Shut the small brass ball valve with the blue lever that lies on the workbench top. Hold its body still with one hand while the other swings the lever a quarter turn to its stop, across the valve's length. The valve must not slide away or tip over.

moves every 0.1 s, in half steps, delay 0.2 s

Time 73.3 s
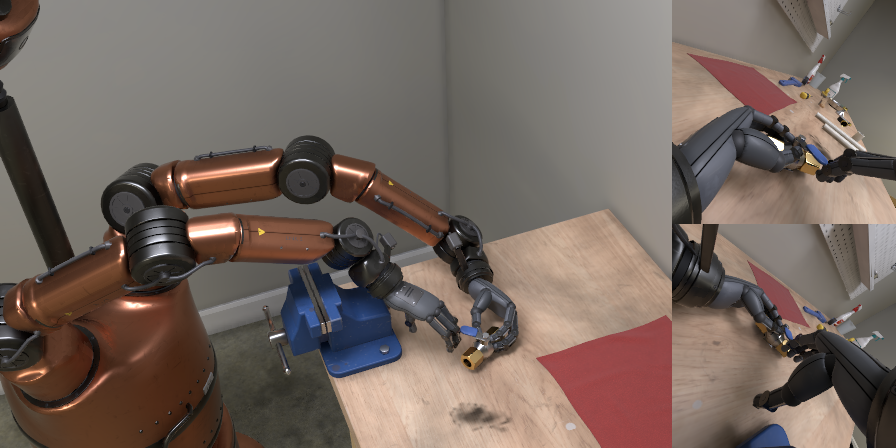C540 R512784515520598496582481446069t513498604i517579605m503580605r490581602e413717505 L533787512463516409407490536012t516473603i517452603m504443605r489441602e462741576

hold
Lt495486495
R499500498i501503500
R496500495 L501500502
R495498491i501503500 L502500503500498500500
R503498485500496500500 L505500506500494500500
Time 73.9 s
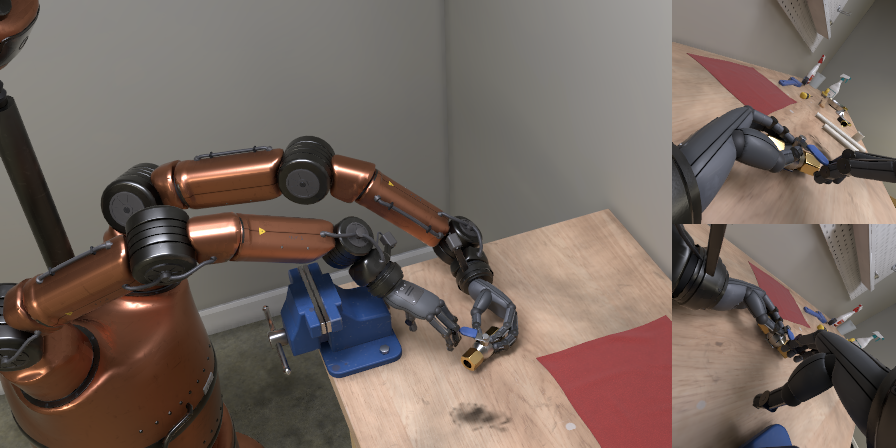C540 R512784515520598496582481446070t513498604i518580606m503580605r490581602e413717505 L533787512463516409407490536012t516473603i517453603m504444605r490441602e462741576

R515498483499492498500 L509500508503490500500t495486495i500503499m500509497
R524498489500492500500 L513500513503486500500t499486495i500503499m500507498
R529498498500492500500i501501499 L515502516500484500500
R529498505500490500500i500500499 L515502516500486500500t500493497
R525498509500490500500 L514500515500486500500t500496499i500503500
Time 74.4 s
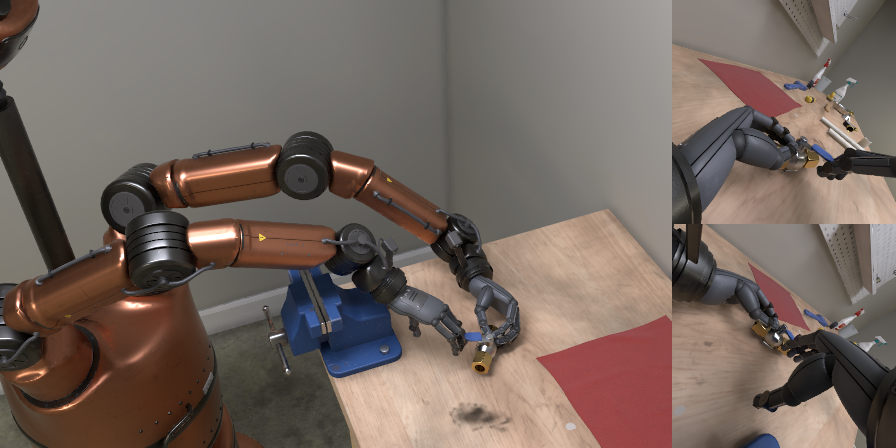C540 R515784512520598496585481450071t513498604i518582606m503580605r490581602e415720503 L536786514471516406405490528000t514463601i517454603m504450604r490445601e462738578

R517498509500494500500i499499500 L511500511500488500500t499501501i500501501m500500501r499499501
R512498509500496500500 L509502508500492500500t499499500i500502500m500500501r499500500
R506498505500496500500 Lt498507503i501497501m500497502r499507501
L501500502500498500500t498507503i501497501m499498501r500505500
Lt499503501i500499500m500499500r500506500
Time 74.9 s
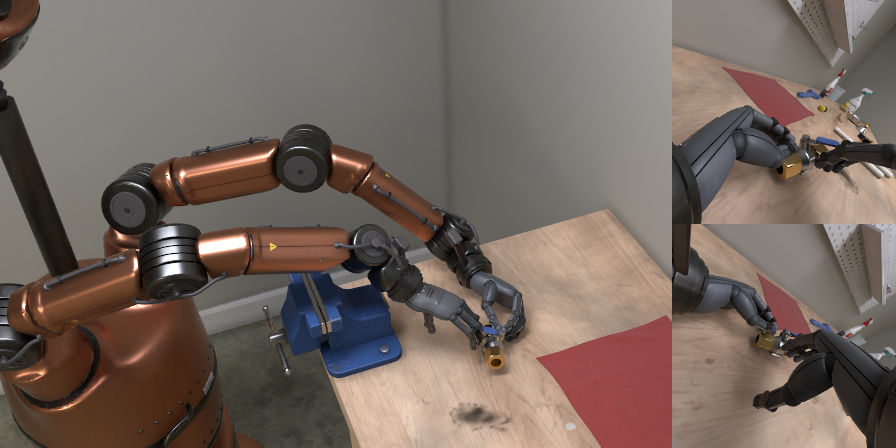C540 R520784514520598498588481456070t513498604i518581605m503580605r490581602e417724504 L539787517480516403402490518000t514463601i517453604m504451604r489445602e461737579

R498500501 Lt500492497i500505498m500503499
Lt502484493i499509496m500505498
Lt502485494i500508497
R497498500 L500498500t500509503i500496502m500499501r500499500
R491500502 L501496502m500497502
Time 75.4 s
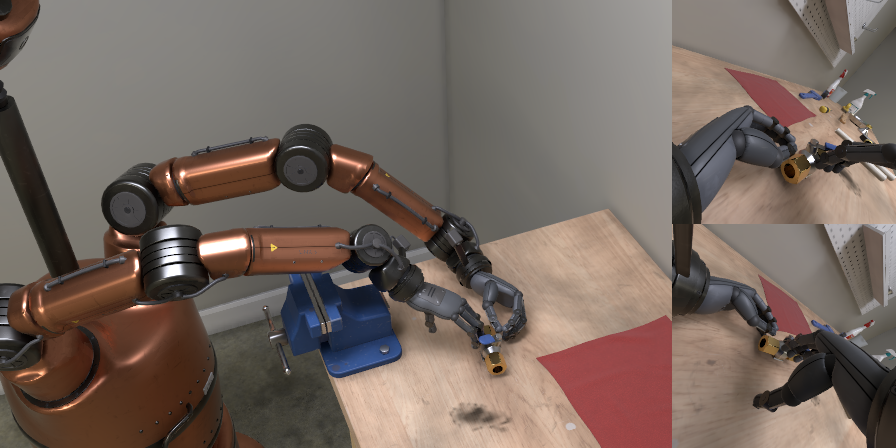C540 R520784514520598498588481457070t513498604i518581605m503580605r490581602e417724504 L539787517481516403402490518000t513461601i517454603m504453603r489451602e461736579

R488500504 L505492504t500512503i500495501m500495502r500497500
R484498505 L506490505r500497500
R481496505 L506492508t500506500i500495500m500495500r500495500
R481492505500498500500 L505494509t500504500
R486484498501496502500 L503494508t500505500i500495500m500495500r500495500
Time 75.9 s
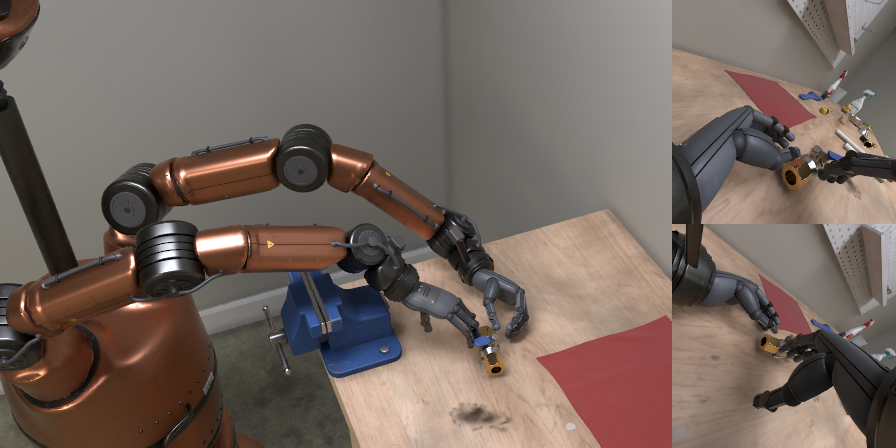C540 R518784515520598498588481457070t513498604i518581605m503580605r490581602e415720503 L540786517481516403402490518011t513472604i518449605m503449605r489449602e461737579

R499476486501496502500 L504496505
R511476471501494502500 L502498503t500505500i500495500m500495500r500495500
R522484453501490502500 L501500502m500497500
R525494445501490502500 L501498502t500505500i500495500m500495500r500495500
R518508455501492502500
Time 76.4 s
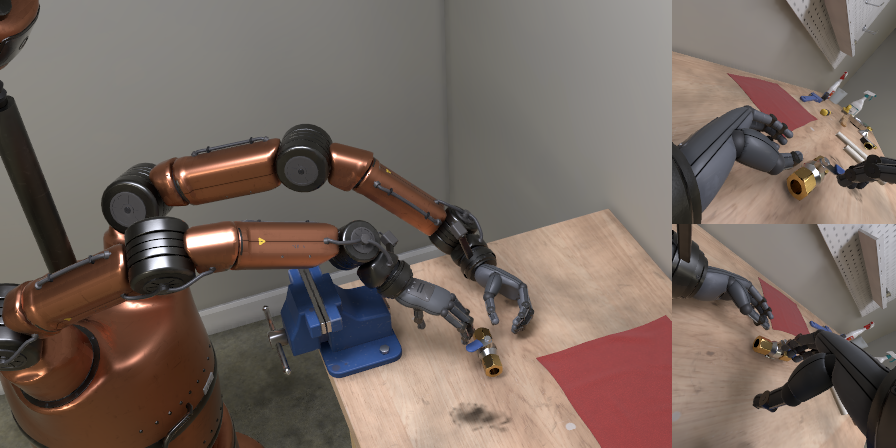C540 R517780512519598499590482460070t513498604i518581605m503580605r490581602e414718500 L541785519481516403402490518022t513478604i518443605m503443605r489443602e462737580

R509518473501492502500 L501500502t500505500i500495500m500495500r500495500
R501522489 Li500497500
R497522500500496500500
R496512501
R497502500500500500500
